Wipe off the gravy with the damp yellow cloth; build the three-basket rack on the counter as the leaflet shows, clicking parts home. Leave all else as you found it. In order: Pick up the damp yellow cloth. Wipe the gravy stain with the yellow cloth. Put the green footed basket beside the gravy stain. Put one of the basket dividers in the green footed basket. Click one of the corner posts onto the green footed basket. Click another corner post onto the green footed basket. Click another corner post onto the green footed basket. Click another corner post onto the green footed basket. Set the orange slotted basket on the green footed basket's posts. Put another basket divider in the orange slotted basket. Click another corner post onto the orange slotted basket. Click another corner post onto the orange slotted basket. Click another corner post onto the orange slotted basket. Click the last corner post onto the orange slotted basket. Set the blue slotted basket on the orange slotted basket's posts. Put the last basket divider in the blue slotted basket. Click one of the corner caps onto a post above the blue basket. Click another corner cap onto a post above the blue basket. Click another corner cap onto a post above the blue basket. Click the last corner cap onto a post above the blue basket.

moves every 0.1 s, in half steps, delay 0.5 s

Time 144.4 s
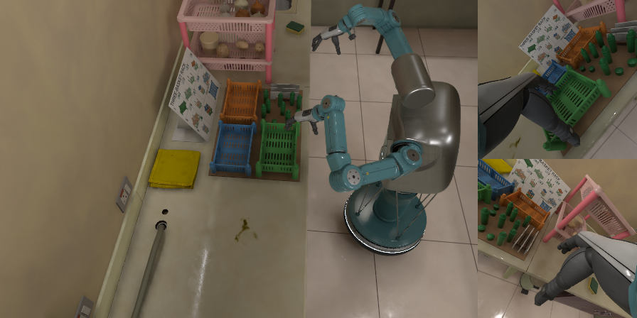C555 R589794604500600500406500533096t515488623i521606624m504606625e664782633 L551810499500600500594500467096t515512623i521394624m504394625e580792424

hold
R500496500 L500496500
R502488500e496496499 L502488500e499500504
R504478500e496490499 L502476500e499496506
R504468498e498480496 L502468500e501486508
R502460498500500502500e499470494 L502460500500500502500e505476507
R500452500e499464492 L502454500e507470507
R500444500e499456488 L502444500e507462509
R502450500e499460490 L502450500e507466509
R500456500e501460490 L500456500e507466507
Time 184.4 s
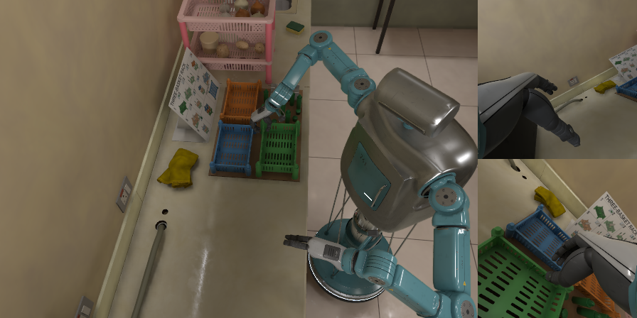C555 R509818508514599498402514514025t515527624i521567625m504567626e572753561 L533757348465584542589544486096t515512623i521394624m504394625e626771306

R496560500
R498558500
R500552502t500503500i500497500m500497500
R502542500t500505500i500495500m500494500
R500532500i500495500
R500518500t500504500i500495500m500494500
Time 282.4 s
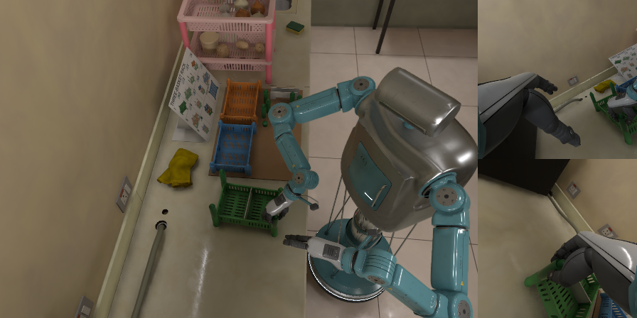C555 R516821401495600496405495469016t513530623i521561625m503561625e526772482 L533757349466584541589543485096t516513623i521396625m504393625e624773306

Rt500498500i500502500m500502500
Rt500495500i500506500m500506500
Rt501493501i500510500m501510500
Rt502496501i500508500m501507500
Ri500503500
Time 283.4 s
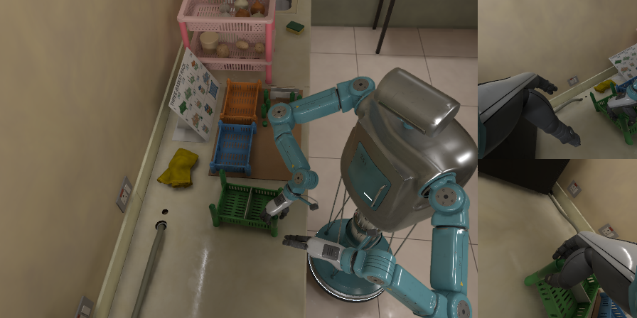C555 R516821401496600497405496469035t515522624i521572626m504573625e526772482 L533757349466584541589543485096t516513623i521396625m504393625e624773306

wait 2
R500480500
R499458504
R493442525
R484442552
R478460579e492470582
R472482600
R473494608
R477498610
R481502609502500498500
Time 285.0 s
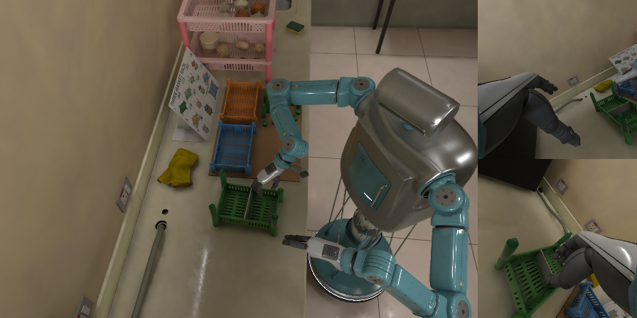C555 R509807428496600497405495469035t515522624i521572626m504573625e527765511 L533757349466584541589543485096t516513623i521396625m504393625e624773306

R502508611502502498500
R506506612
R510508612
R514510611
R518510611
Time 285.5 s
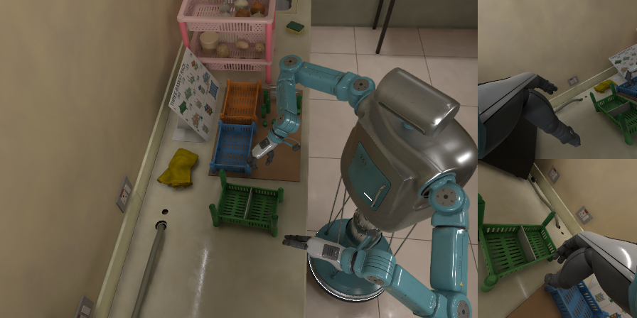C555 R505809458497600497405496469035t515522624i521572626m504573625e542761539 L533757349466584541589543485096t516513623i521396625m504393625e624773306

R522510610502500498500
R525510608
R529510607
R533510607e594466509
R535510606e583468500
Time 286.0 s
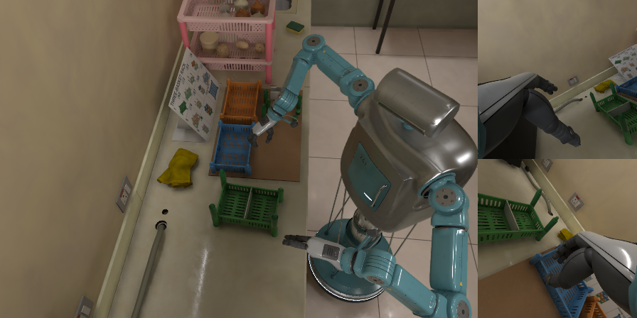C555 R507811487498600498405497469035t515522624i521572626m504573625e567753559 L533757349466584541589543485096t516513623i521396625m504393625e624773306

R539512604e574464495
R545514601e565462490
R549514601502500498500e559470489
R551514601e557490489
R552512598e563516490
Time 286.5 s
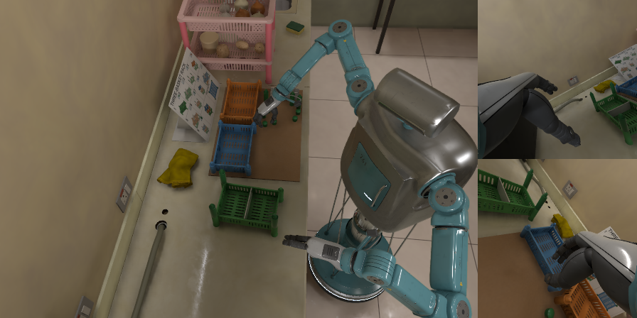C555 R515813516499600499405498469035t515522624i521572626m504573625e594743565 L533757349466584541589543485096t516513623i521396625m504393625e624773306

R556514596e569538491
R560516591e563548490
R561520589e557548487
R561522585e545544486
R558524578e535540488
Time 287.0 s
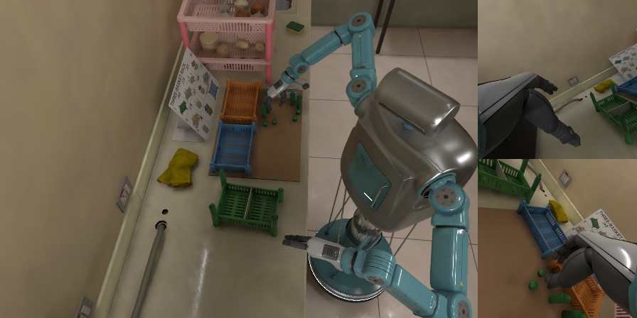C555 R526817543499600499405499470035t515522624i521572626m504573625e612736563 L533757348466584541589543485096t516513623i521396625m504393625e624773306

R545524557e521532491
R528524535502500498500e511522495
R512514517
R503504506
hold
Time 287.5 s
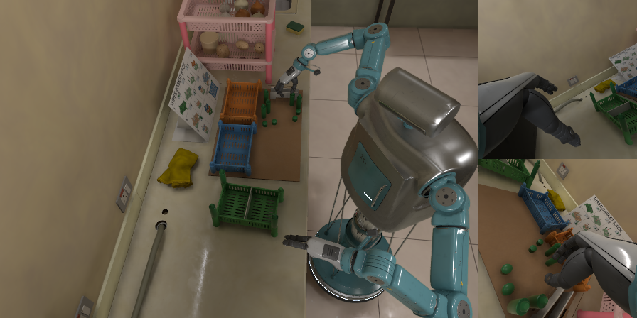C555 R542821568499600499405499470035t515522624i521572626m504573625e628748560 L533757349466584541589543485096t516513623i521396625m504393625e624773306

hold
hold
hold
hold
hold
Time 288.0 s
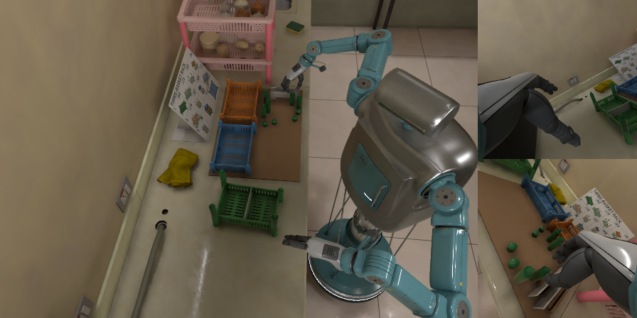C555 R549826576500600499405500470035t515522624i521572626m504573625e631753559 L533757349466584541589543485096t516513623i521396625m504393625e624773306

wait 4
R500520500502498500500
R498538502
R498546502
R500544500t500502500i500497500m500498500
R502538500t500504500i500494500m500495500
R500530500t500504500
R500518500t500504500i500494500m500495500
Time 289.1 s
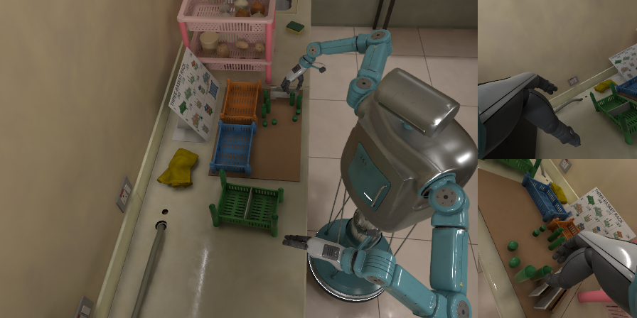C555 R549829576500600500405500469035t515522624i521572626m504573625e631753559 L533757348466584541589543485096t516513623i521396625m504393625e624773306

Rt500504500i500494500m500495500
R500500500i500494500m500495500
Rt500499500i500499499m500495500
Ri500500499m500495500
Rm500495500
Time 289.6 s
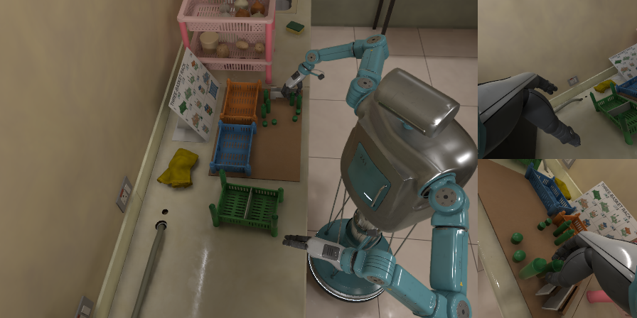C555 R549838577500600500405500469027t515526624i521567626m504568625e629759560 L533757349466584541589543485096t516513623i521396625m504393625e624773306

Rt501502500m500501500
Rt501509498i500496499m500499499
Rt501513497i500493498m500498498
Rt500510498
Rt500510498i500493498m500496499
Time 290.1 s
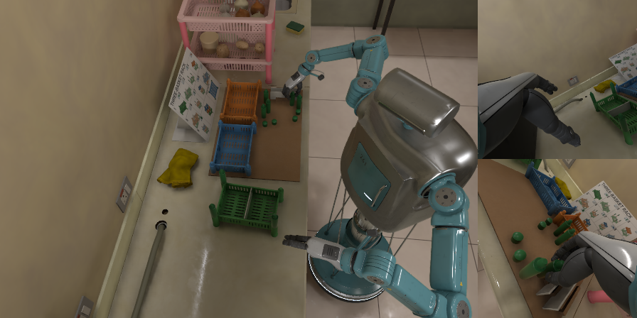C555 R549839577500600500405500469022t515525624i521563625m504561625e628760560 L533757349466584541589543485096t516513623i521396625m504393625e624773306

Rt501511498i500492498m500496499
Rt501512497
Rt501514497i499491498m501494498
hold
Ri499491497
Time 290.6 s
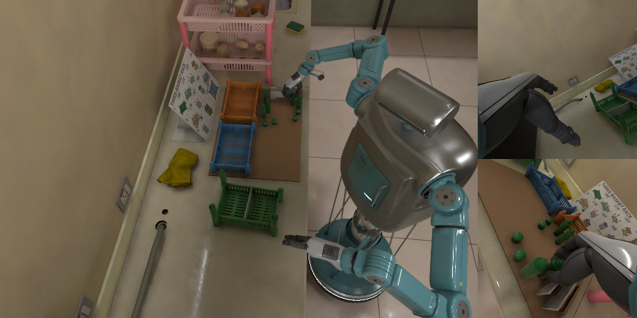C555 R549839577500600500405500469019t515528624i521562625m504561625e628760560 L533757349466584541589543485096t516513623i521396625m504393625e624773306

R500496500
R500478500
R497456494500498500500t502515496i499491497
R492438471500492500500
R483432446500484500500t502516495
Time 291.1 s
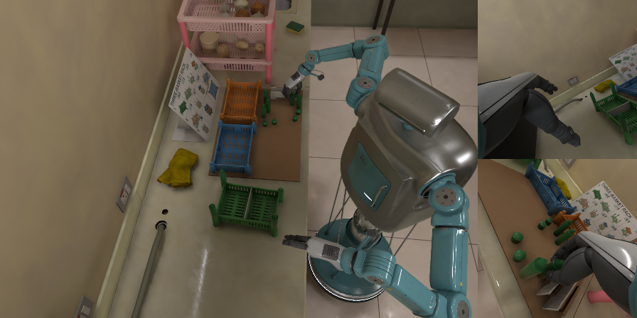C555 R549839577500600500405500469018t514528625i521562625m504561625e628760560 L533757349466584541589543485096t516513623i521396625m504393625e624773306

R476444422500476500500i500490497
R470460407500472500500t502518494i500489496m500493497
R469472397498468500500t503519494i499488496
R471476395498468500500
R473480395500468500500
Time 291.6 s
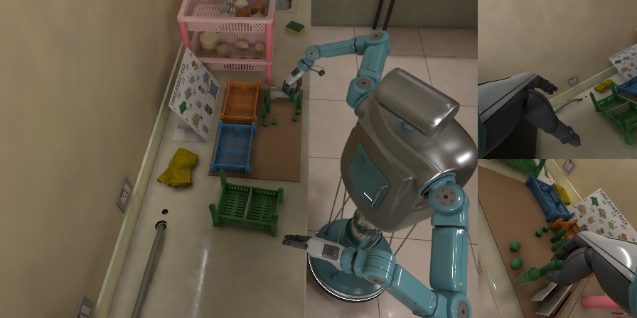C555 R548829573500600501406500465018t514528625i521561625m505560625e630755559 L533757349466584541589543485096t516513623i521396625m504393625e624773306

R473482393500466500500
R473484393498466500500
R473486393498468500500
R477488392498468500500
R479488392500466500500
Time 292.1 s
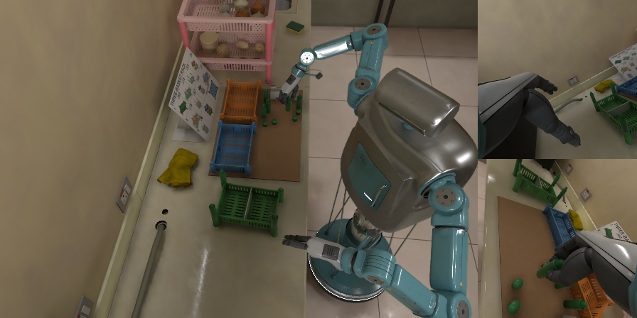C555 R540819547500600501419501441017t515529624i521562625m504560625e626747561 L533757349466584541589543485096t516513623i521396625m504393625e624773306

R479488392500466500500
R479488392498468500500
R483490391498468500500
R485490391500466500500
R484490389500466500500
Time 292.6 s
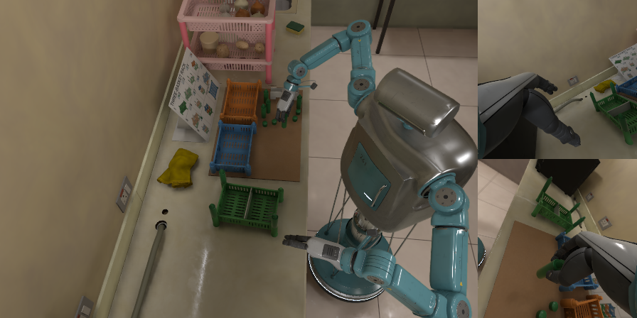C555 R534815518500600501441501419017t515529624i521562625m504560625e610745565 L533757349466584541589543485096t516513623i521396625m504393625e624773306

R484492389498468500500
R487492391498468502500
R489492391500468502500
R491492390500466500500e391520433
R491494390500466500500
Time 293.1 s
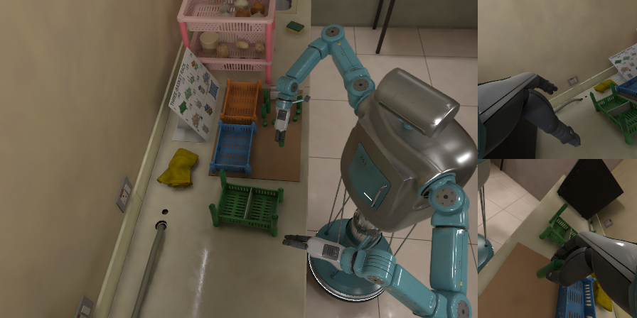C555 R529812489500600501468501405017t515529624i521562625m504560625e584749565 L533757349466584541589543485096t516513623i521396625m504393625e624773306

R491496394498468500500
R494498402498472500500
R497504428500480500500
R498508454500488502500
R500506480498494500500
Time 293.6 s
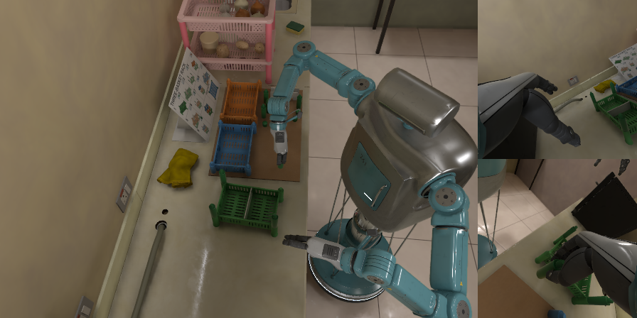C555 R525810460500600501498501400017t515529624i521562625m504560625e554756551 L533757349466584541589543485096t516513623i521396625m504393625e624773306

R499502494498498500500
hold
hold
hold
hold
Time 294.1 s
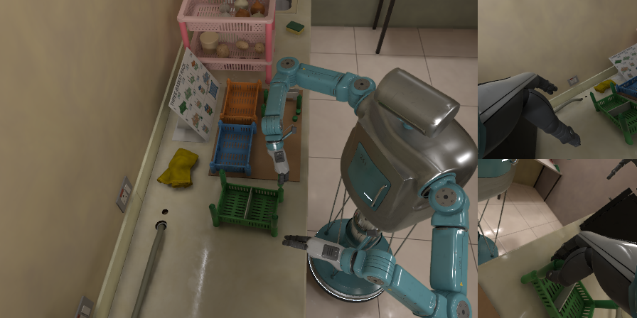C555 R524811440499600501517501402017t515529624i521562625m504560625e537760533 L533757348466584541589543485096t516513623i521396625m504393625e624773306

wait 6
R502508500500500498500t502522493i499485495m500492497
R502518500500500496500t502526491i499483493m500491496
R502522500500500496500i499482493
R500524500m501491496
R500526500t503527490
R500526500e500504498
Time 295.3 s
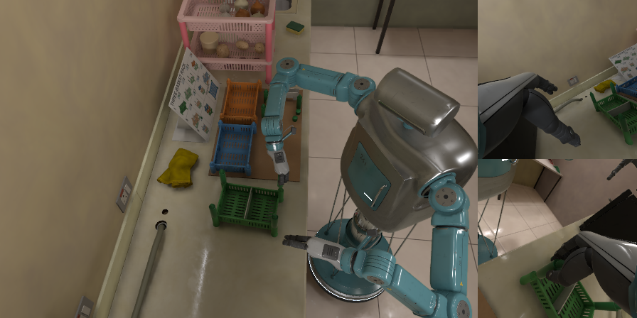C555 R524811440499600500518500402017t515529624i521562625m504560625e536760532 L533757349466584541589543485096t516513623i521396625m504393625e624773306

R500526500e500504498
R498526502e500506498
R500526502
R500528504
R500528504
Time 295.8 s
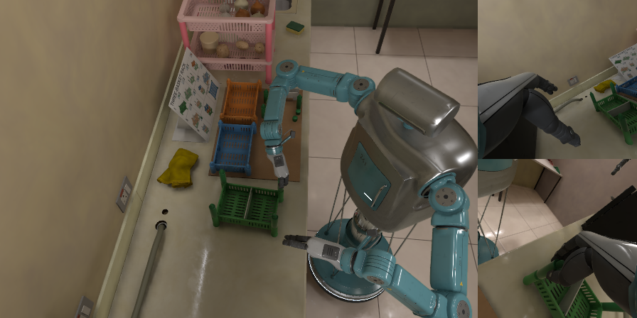C555 R525818440502600500518500402017t514529624i520561625m504560625e536763532 L533757349466584541589543485096t516513623i521396625m504393625e624773306

hold
hold
R500512502t503522493i500487495m500493497
R500502502t501509498i500495498m500497499
R500500500t500499500i500501500m500501500
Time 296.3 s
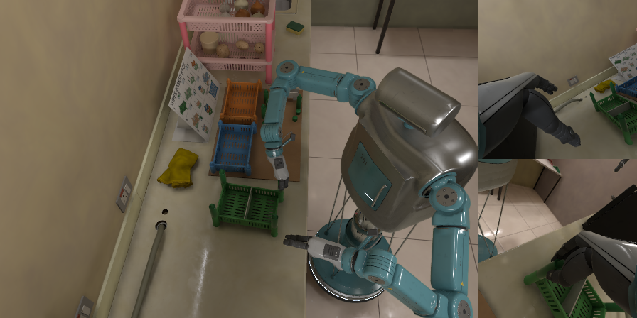C555 R524821440501600499518499402016t514529624i520561625m504559625e536763532 L533757349466584541589543485096t516513623i521396625m504393625e624773306

Rt500499500
Rt500499500i500501500m500502500
Rt500498500i500502500m500502500
Rt500496500i500505500m500506500
Rt501493500i500509500m500510500
Rt501496500
hold
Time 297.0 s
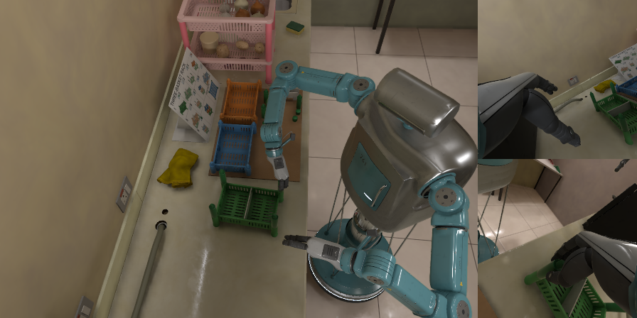C555 R525820440501600500518500402020t514526624i520563625m504561625e536763531 L533757349466584541589543485096t516513623i521396625m504393625e624773306

Ri501501500
Rt500501500
hold
hold
hold
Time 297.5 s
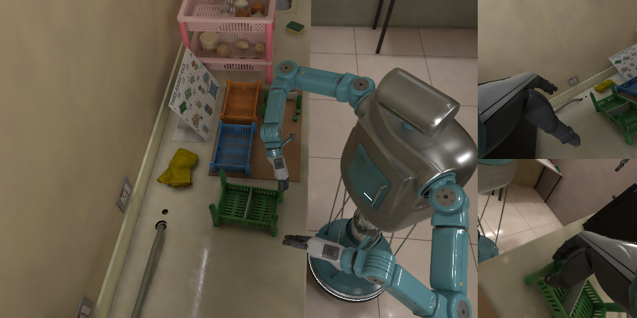C555 R525821440501600500518500402036t515521624i520572625m504571625e536763531 L533757349466584541589543485096t516513623i521396625m504393625e624773306

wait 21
R500480500
R498456502
R497432510500504500500
R497422523500510500500
R492444551498520500500
R487474578498532498500t500502500i500498500m500498500
R485494591498538498500t500505500i500496500m500496500
R485502593498538500500m500496500
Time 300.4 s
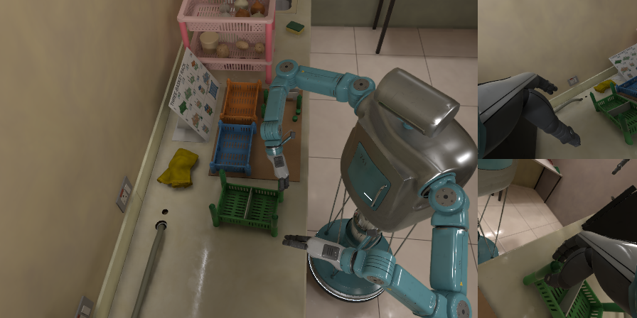C555 R524816440501600500518500402035t515521624i521572625m504572625e536762532 L533757349466584541589543485096t516513623i521396625m504393625e624773306

R485508593498538500500t500502500i500499500m501500500
R485510593498538500500t501510498i499494499m500497499
R485510594498538500500t500501500i500499500m500499500
R485510594498538502500t501508498i500495499m500497499
R485512593498538502500t499496501i500502501m500500501
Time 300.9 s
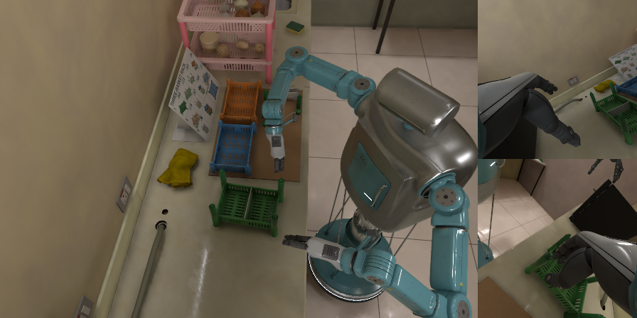C555 R522804455501600498496498400032t515523624i521570625m504570625e548756546 L533757349466584541589543485096t516513623i521396625m504393625e624773306

R485512591498538502500e574488525
R485512591498538500500
R485512591498538500500
R485516593500538502500t500499500
R485516593500538502500
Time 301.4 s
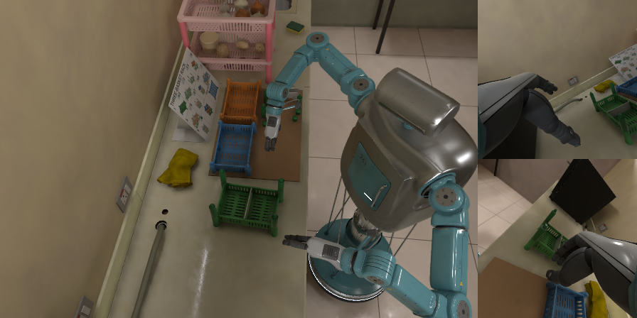C555 R518807480499600495462495408021t516530623i521566625m504567625e570752560 L533757349466584541589543485096t516513623i521396625m504393625e624773306

R487516592498538502500e549494504
R485516593499538504500
R485516593500538504500
R485518591500538502500
R485518591500540502500
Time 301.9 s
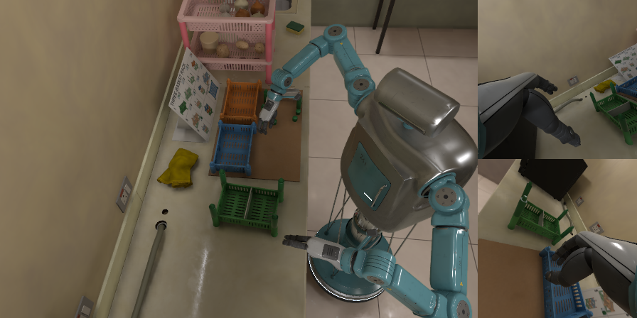C555 R514810504496600494432493427026t515527624i521567626m504567625e588748565 L533757349466584541589543485096t516513623i521396625m504393625e624773306

R485520591500540502500e514502500
R487522592500538504500
R485524593500538504500
R485528593500538502500
R485532589500538502500
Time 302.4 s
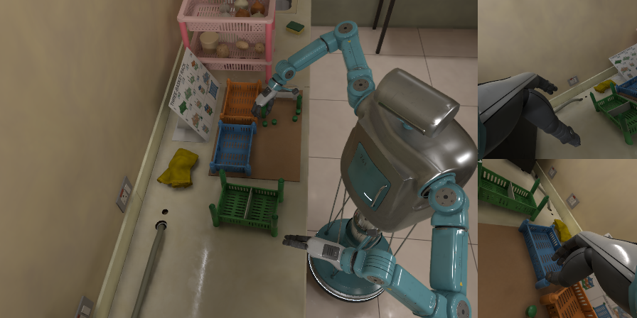C555 R510814529492600495411490455026t515526624i521567626m504567625e598746566 L533757349466584541589543485096t516513623i521396625m504393625e623773306

R486540584502536504500
R489546576502532504500e488530501
R492546551500522502500
R495540527
R497524510502504500500
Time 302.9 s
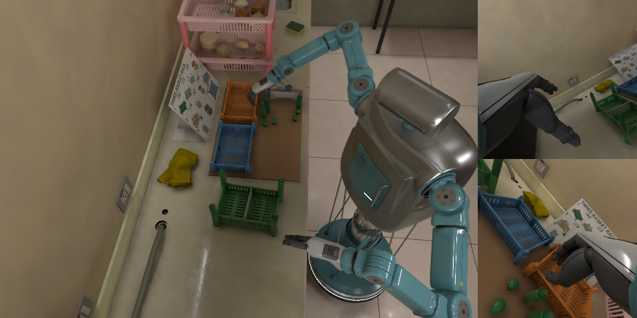C555 R506821553488599498401488489026t515526624i521567626m504567625e600746566 L533757349466584541589543485096t516513623i521396625m504393625e624773306

hold
hold
hold
hold
hold
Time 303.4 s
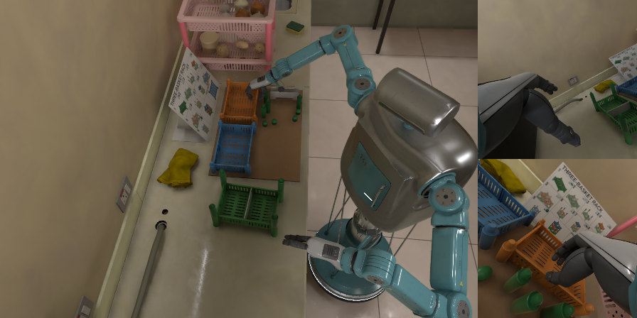C555 R503832569486599501402486512026t515526624i521567626m504567625e596751566 L533757349466584541589543485096t516513623i521396625m504393625e624773306

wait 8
R502518502
R504534501
R502544500
R500542500498500502500t500502500i500497500m500497500
R500536500t500505500i500494500m500495500
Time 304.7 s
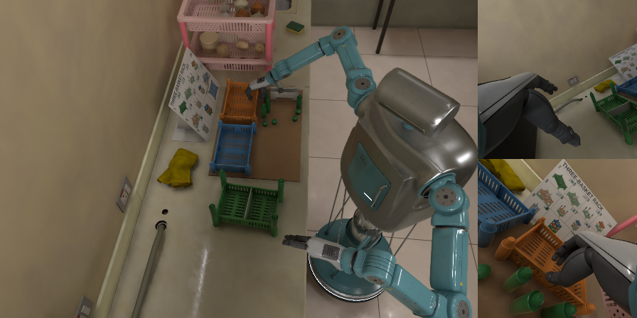C555 R503833570486599502402486513026t515526624i521567626m504567625e595752566 L533757349466584541589543485096t516513623i521396625m504393625e624773306

R500528500500500500500m500495500
R500516498t500504500i500494500m500494500
Rt500504500i500494500m500494500
Rt500504500i500494500m500494500
Rt500504500i500494500m500494500
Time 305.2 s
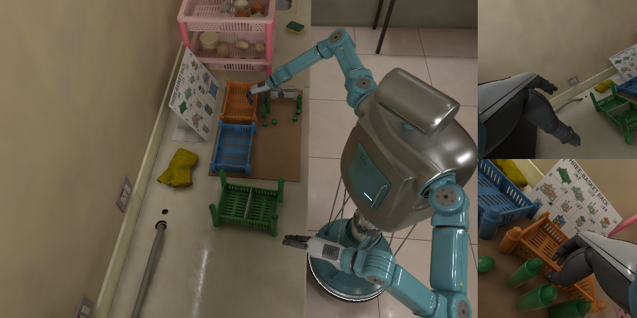C555 R503841570486599502402486513025t515527624i521567626m504567625e593756566 L533757349466584541589543485096t516513623i521396625m504393625e624773306

Rt500504500i500494500m500494500
Rt500504500i500495499m500494499
Rt500504500i500496499
Rt500502499i500497499m500498499
Rt501508497i500494498m500497499
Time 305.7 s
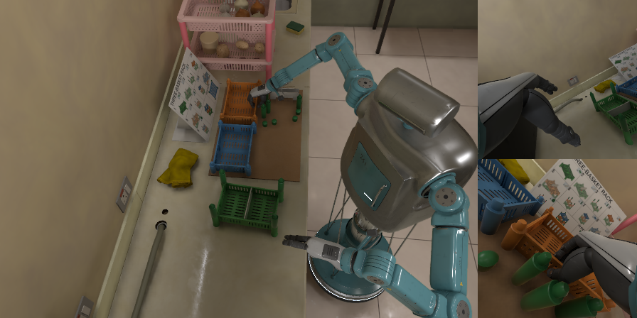C555 R503845570486599502402486513009t515534624i521557626m504558626e592759565 L533757349466584541589543485096t516513623i521396625m504393625e624773306

Rt501514495i499490496m501495498
Rt502516494i499489496m501495497
Rm500495497
hold
hold
hold
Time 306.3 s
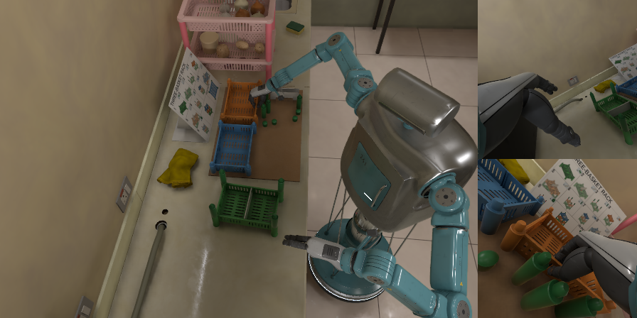C555 R503845570486599502402486513000t515537624i521551625m504552626e592759565 L533757349466584541589543485096t516513623i521396625m504393625e624773306

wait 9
R500494502501500508500
R502486502502500514500
R504468500502500518500
R504452498502500520500
R501430496502500514500
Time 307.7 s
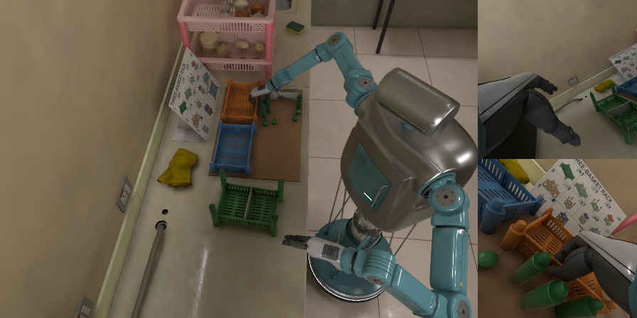C555 R503845570486599501402486513000t515538624i522551626m503551625e592759565 L533757349466584541589543485096t516513623i521396625m504393625e624773306

R501412492501498506500
R499408476500492500500
R499414460500486500500
R497426442500480502500
R497436430500476502500e500448496
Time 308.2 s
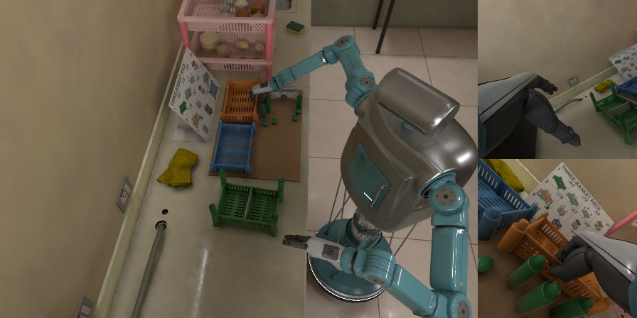C555 R503839570474597503404474512000t515538624i522551626m503552625e602763565 L533757349466584541589543485096t516513623i521396625m504393625e624773306

R496446422500472500500
R496454416500470500500
R495462412500470502500
R497466412500470502500
R497468410498468500500e469456490
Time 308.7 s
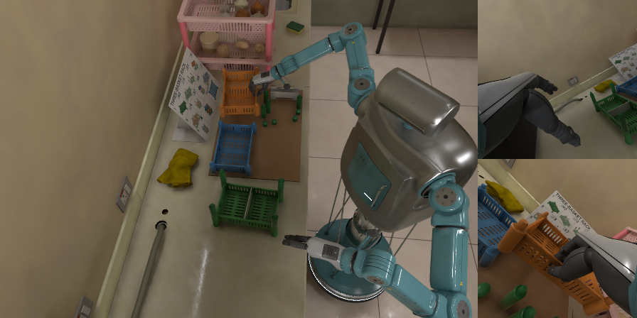C555 R503817562472596501404472503000t515538624i522551626m503552625e605747566 L533757349466584541589543485096t516513623i521396625m504393625e624773306

R497472410498468500500
R497474408498468502500i498489495m501494497
R497476408500468502500
R497476408500468500500
R496478406500468500500
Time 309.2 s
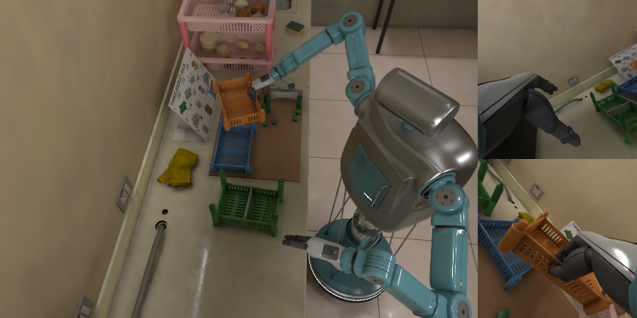C555 R502805539473596494407472478000t515538624i522551626m503552625e600734564 L533757349466584541589543485096t516513623i521396625m504393625e624773306

R496480406498468500500
R496482406498466502500
R494482406498466502500
R494482406500468500500
R494484404500468500500
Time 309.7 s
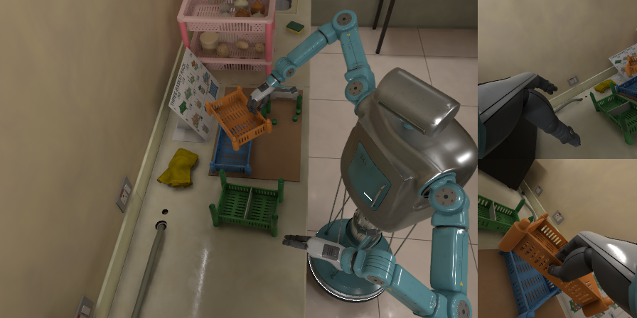C555 R502798515476596486417472452000t515538624i520551625m504552625e593733563 L533757349466584541589543485096t516513623i521396625m504393625e624773306

R496486404498468502500
R496488406498468502500
R496488406498468500500
R494490406498468500500
R494494406498468502500
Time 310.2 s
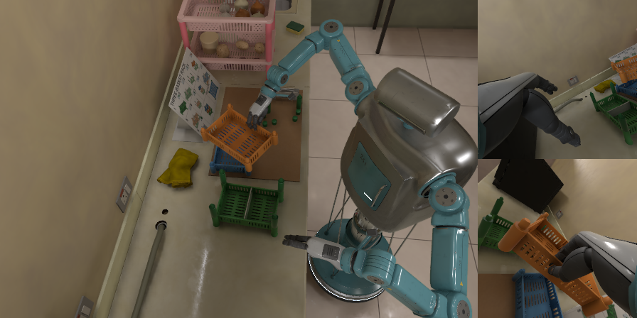C555 R501793489481596480435472429000t515538624i520551625m504552626e579743563 L533757349466584541589543485096t516513623i521396625m504393625e624773306

R497500408498468502500e426542437
R498506416500472502500e434532436
R499518440500480500500
R498528468498490500500
R499520490498496500500
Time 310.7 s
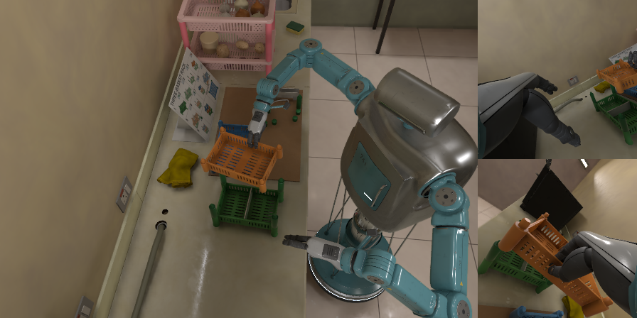C555 R500790464488596474459472413000t515538624i520551625m504552626e558758554 L533757349466584541589543485096t516513623i521396625m504393625e624773306

hold
R502500500
hold
hold
hold
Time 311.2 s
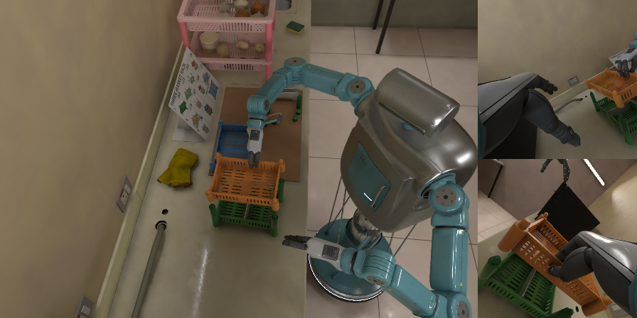C555 R500794445494596472478472407000t515538624i520551625m504552626e544767541 L533757348466584541589543485096t516513623i521396625m504393625e624773306

hold
hold
hold
hold
hold
hold
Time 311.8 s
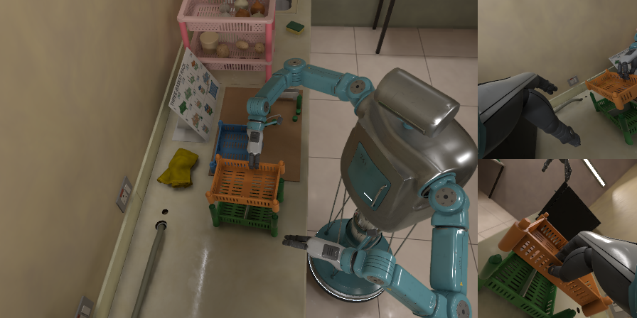C555 R500795445494596472479472407000t515538624i520551625m504552626e544767540 L533757349466584541589543485096t516513623i521396625m504393625e624773306

hold
hold
hold
hold
hold
Rt501515495i500489496
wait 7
